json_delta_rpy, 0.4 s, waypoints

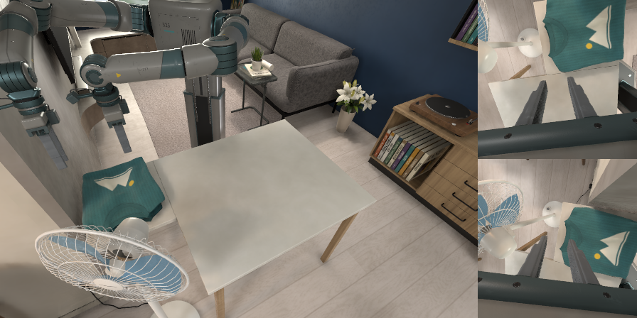R 801 -135 407, 18 16 -97, -72 -65 -24, 40. L 678 9 407, 0 1 -100, -74 -67 -1, 40. Base. Camera 1210 514 968, -70 -15 -70, -23 97 3

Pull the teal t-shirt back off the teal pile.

{"right": {"position": {"x": 0.0, "y": 0.5, "z": -106.4}}, "left": {"position": {"x": -0.2, "y": 0.1, "z": -105.9}}}
